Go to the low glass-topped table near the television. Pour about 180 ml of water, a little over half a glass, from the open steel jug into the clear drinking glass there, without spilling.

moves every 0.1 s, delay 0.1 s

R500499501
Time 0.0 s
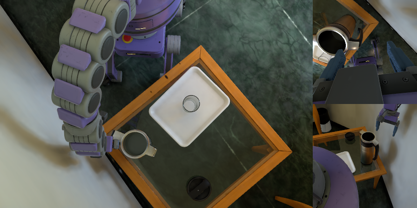C584 R451851250500600499400500506094e453736279

B495500500
B481500500
B466500500
B458500500
R500498501 B460500500
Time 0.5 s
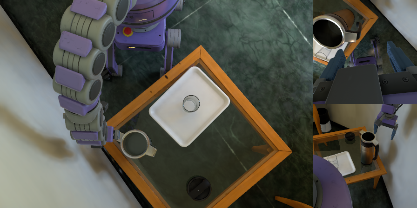C584 R452851262500600499400500506094e454736292

B471500501
B487500501
hold
hold
hold
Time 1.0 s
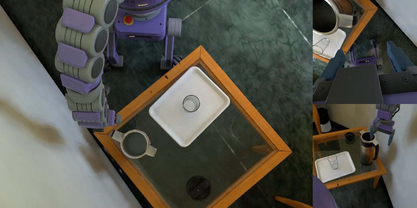C584 R453852270500600499400500506094e454736299

hold
hold
R500499501
R500504501e500506500
R500512501e500515499
R500518501e500521500
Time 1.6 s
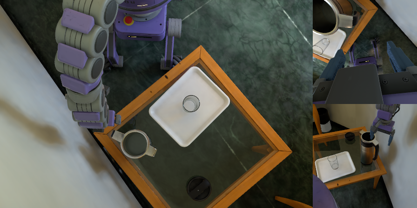C584 R453853270500600499400500506094e454739299

R500519501e500522500
R502513499e501517500
R501506500e500509498
R501500499e501504499
hold
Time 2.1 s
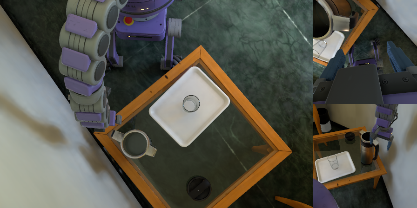C584 R453861270500600499400500506094e454746299

hold
hold
R501498501497501501460
R502496501494502501460
R505494504491503502460
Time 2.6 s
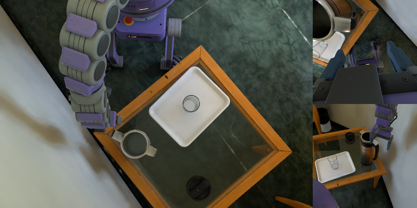C584 R453861270499600496400499507086e454744300

R507494504488505503460
R509496508487505503465
R509497507486505503500
R509500508486505503500
R509505509485506504500
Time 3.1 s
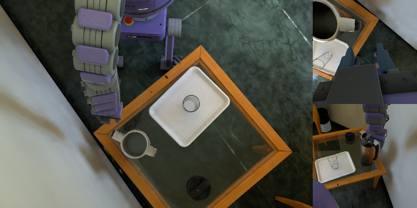C584 R458859272492596474401497516041e470741305

R509512509484507504500
R509517508483506504500
R509523508484506504500
R509528508484506505500
R509533508483506505500e540565509
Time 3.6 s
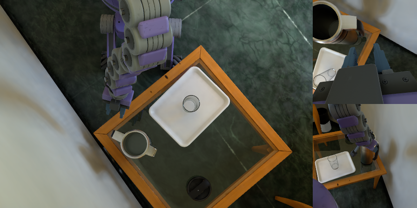C584 R463869277482583448404497529038e500765311

R510536507484505504500
R508536509486505504500
R507533509488504503500
R506527508491503502500
R503520507494503501500
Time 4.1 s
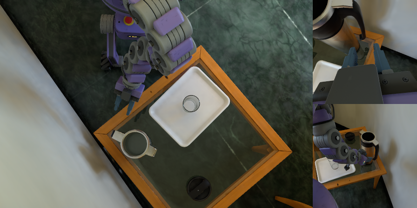C584 R468889281470564429408499538038e510796314

R501511504496502501500
hold
R500500501
hold
hold
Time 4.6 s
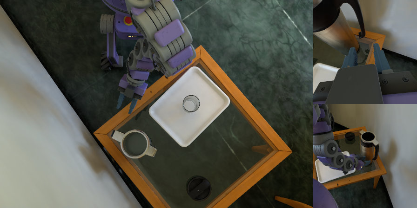C584 R468892282469561428408500540038e510801314

hold
hold
R500498500
R500497501
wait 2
R499499500
R499499499
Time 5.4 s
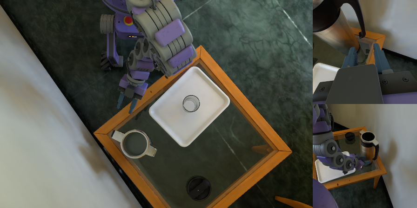C584 R468892282469561428408500540038e511801314

R497501495
R495503488
R492504481
R489505476
R488506475
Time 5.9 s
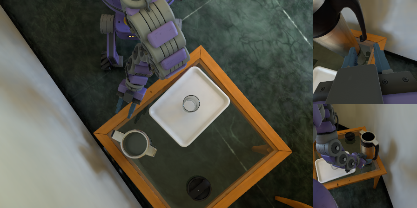C584 R465894273468561428408500540038e502800309

R489506475
R490507478
R491507482
R493506485
R493506487
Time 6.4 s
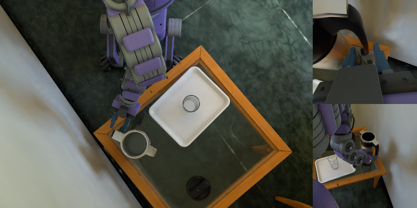C584 R460898261468561428408500540038e489802303

R494505488
R495503489
R496502491
R496501493
R497500496
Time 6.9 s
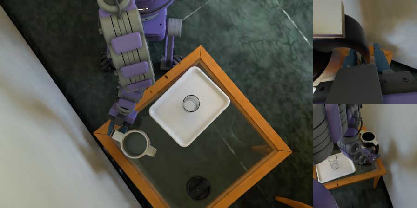C584 R457901255468561428408500540038e483804301

hold
hold
hold
R500498501500500499462
hold
hold
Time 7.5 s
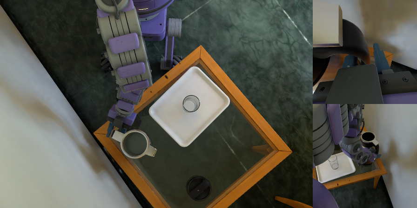C584 R457901255469562428408500540029e482803301

hold
hold
hold
R502497499500500501500
R505495498501500503500
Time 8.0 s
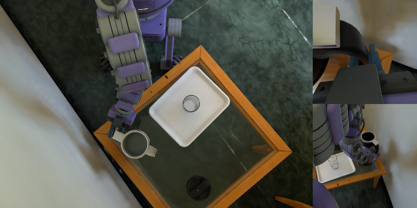C584 R457901255468562428408500540019e483803301

R508492497502500505500
R511489496503500507500
R514486494504499509500
R516485492504499510500
R517486492504500510500
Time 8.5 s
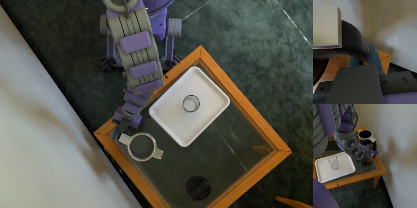C584 R462897252461561431409486539019e496799299

R518485493504500510500
R519486494505500510500
R518488494505500510500
R519489493504499510500
R519490492504499510500
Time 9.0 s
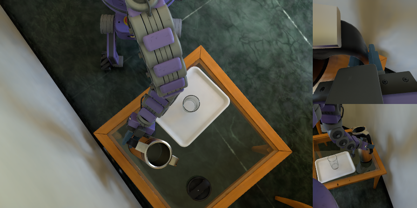C584 R473891248448557437414464537019e512797298

R519489493505500510500
R520488492505500510500
R518480497504499510500
R513469509504497510500
R507465520503496509500
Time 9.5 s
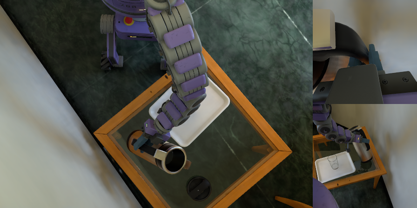C584 R483884246437550441425441530019e526795300

R499471531502495508500
R493481537502495508500
R490489540502495507500
R489495540501495506500
R488496541501495505500
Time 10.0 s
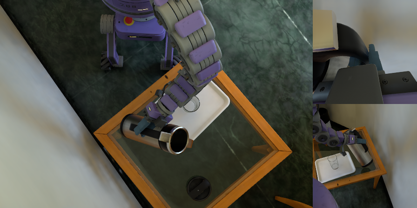C584 R481877263436545437431431520019e532791310

R488496541501495505500
R489497540501495505500
R489497539500496505500e515517527
R491495535500496505500e514519526
R491494531500496505500e511517523
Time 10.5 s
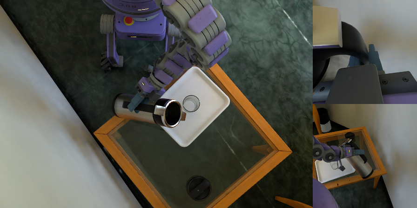C584 R475878284439540432436424512019e539800324

R494495526500497504500e510516520
R497496519500499503500e509512515
R500497513500499503500
R500496507500500502500
R500496503500500501500
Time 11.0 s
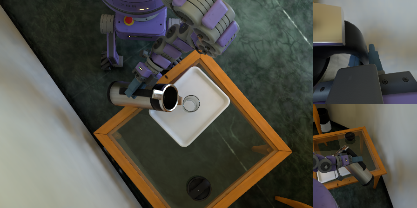C584 R474878294439536429442419509019e543806332

hold
hold
hold
hold
hold
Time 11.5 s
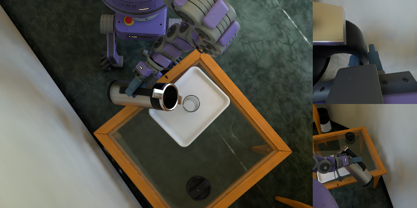C584 R474878294439536429442419508019e543806332

R499495502
hold
R500495502
hold
hold
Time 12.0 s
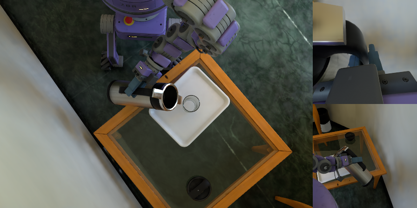C584 R474878295439536430442419508019e543805332

hold
R500496501
R502497501499500501500
R503497501500500502500
R506498502500500503500
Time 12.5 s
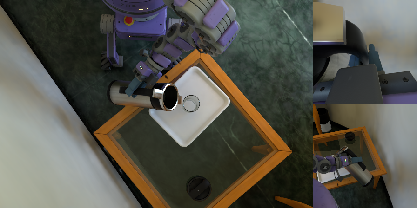C584 R474878295439535429443418509019e543806332

R508498501500500504500
R511500500500500504500
R512500500500500504500
R513500501499499505500
R512501502500499505500
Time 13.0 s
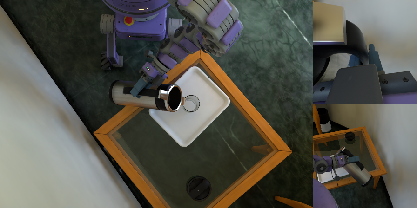C584 R479880294435530430450414509019e548810333

R512501501500500504500
R511500500500500504500
R509499501500500504500
R507499501500500504500
R506498500500500504500
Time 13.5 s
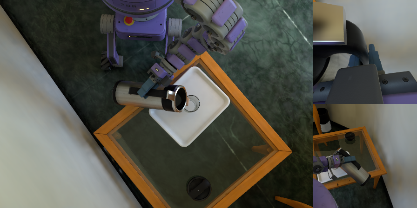C584 R485883294433525430457410508019e552814336

R504498500500500503500
R503498502500500503500
R501497502500499503500
R500497502500499503500
R500496501500500503500
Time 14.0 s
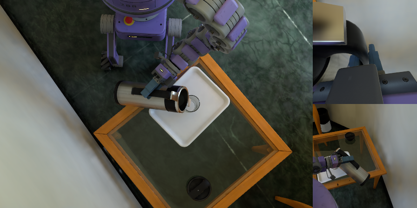C584 R487884294432522430461408508019e553816337

R501496501500500503500
R501495501500500503500
R501494501500500503500
R501494501500500503500
R501494501
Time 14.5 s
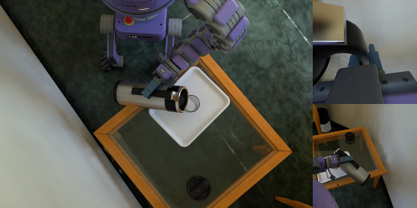C584 R488884294431520430465407507019e554817337

R501494501500500503500
R501493501
hold
R500494501499500502500
R500494500499500503500
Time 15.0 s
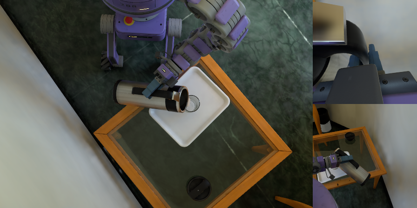C584 R489883294431519430467406507019e555817337

R500494501500500503500
hold
R500495501
hold
R500495501
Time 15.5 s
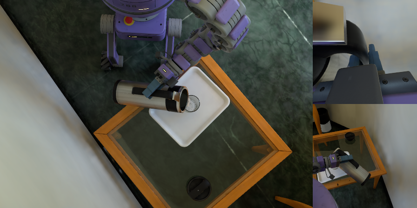C584 R489882294430518430468405507019e555817337

R500495501500500502500
hold
hold
hold
hold
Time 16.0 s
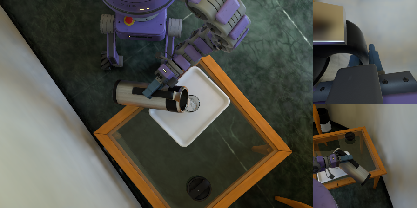C584 R489882294430518430469405507019e555817337

hold
hold
hold
hold
R500495501
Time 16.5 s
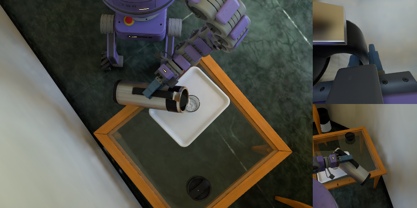C584 R489882294430518430469405507019e555817337

R500494501500500503500
R500494501
hold
R501495501
R500494501499500503500
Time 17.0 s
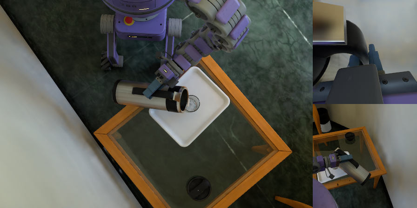C584 R489882294430517431470405507019e555816337

R500494501
hold
hold
hold
hold
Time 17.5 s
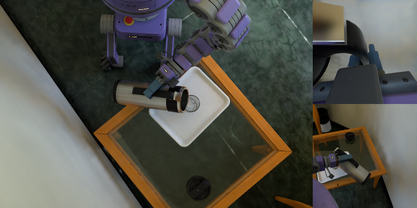C584 R490881294430516430471405507019e556817338

hold
hold
hold
hold
R500495501500500502500
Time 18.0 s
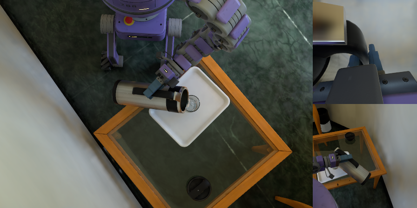C584 R490881294430516430471405507019e556817338

hold
R500495501500500503500
R500494501
hold
R501494501500499502500
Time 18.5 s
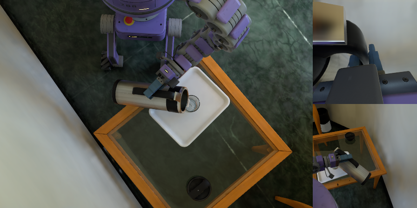C584 R490881294430516431472404507019e556817338

hold
hold
hold
hold
hold
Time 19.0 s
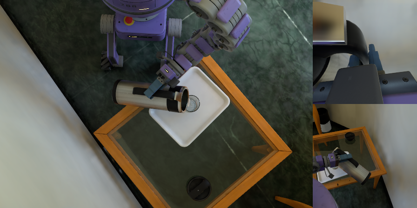C584 R490881294430515430473404506019e556817338

hold
hold
hold
R499495501
R500494501500500503500
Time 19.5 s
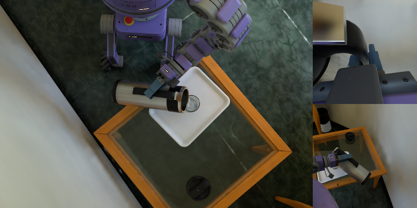C584 R490880294430515430473404506019e556817338

R500493501
R500493502
hold
R500494501499500503500
hold
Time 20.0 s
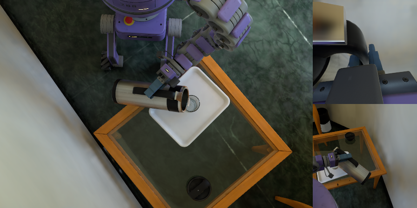C584 R490879294430514430475403507019e557816338

R500495501
hold
hold
hold
hold
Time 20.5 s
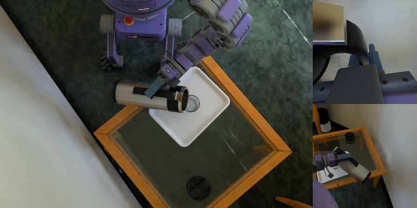C584 R491879294430514430475403507019e557816338

hold
hold
hold
hold
hold
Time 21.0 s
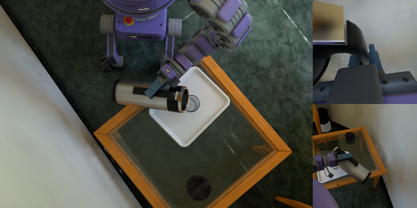C584 R491879294430514430475403506019e557816338

hold
hold
hold
hold
R499496501500500502500
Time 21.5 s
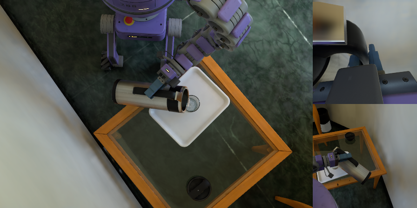C584 R491879294430514430475403506019e557816338

R500495501
R501495501
R502495501500500502500
R501495501500500503500
R501494501
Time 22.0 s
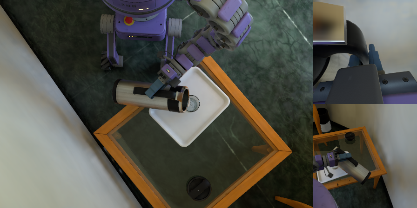C584 R491879294430514430475403506019e557816339

hold
R500495501
hold
hold
hold
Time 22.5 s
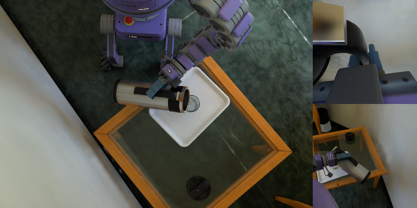C584 R492879294429513430476403506019e557816339

hold
hold
hold
hold
hold
